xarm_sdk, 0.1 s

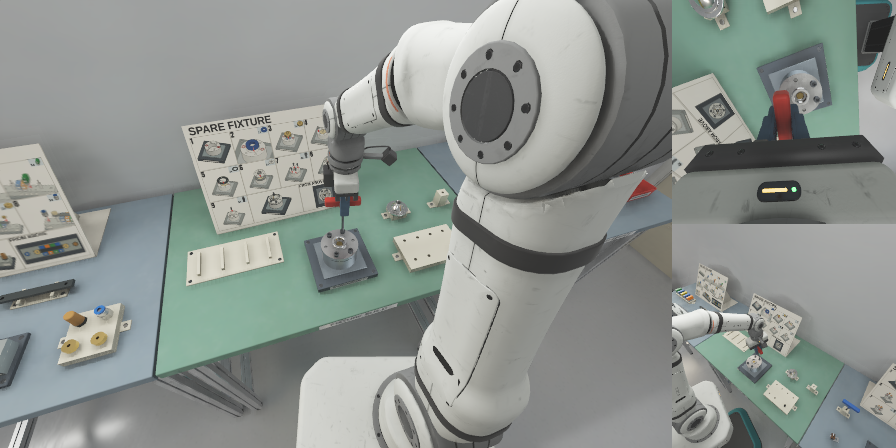R 457 130 1018, -1 0 -100, -100 -5 1, 17. Camera 1 150 1489, 65 0 -76, 0 -100 0
arm.set_servo_cartesian([456.7, 129.7, 1018.0, 179.5, -0.2, -87.1])
arm.set_gripper_position(133)

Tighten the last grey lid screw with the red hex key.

arm.set_servo_cartesian([455.8, 129.7, 1017.8, 179.6, -0.2, -117.1])
arm.set_gripper_position(4)
